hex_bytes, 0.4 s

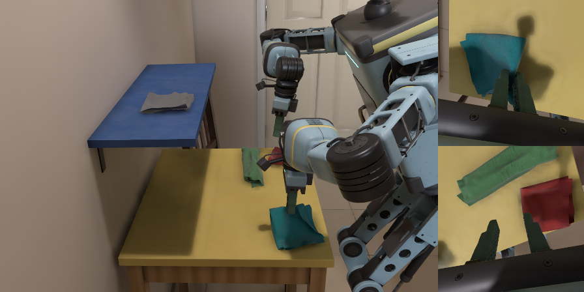R 166 572 1277, -15 99 0, 29 4 96, 37. L 160 645 941, -7 100 -4, 6 4 100, 9. Base. Camera 715, -2 44 90, 100 5 0

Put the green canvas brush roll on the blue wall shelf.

800800800800800800AA996B6F95EC7CB81C7F9F09800800800
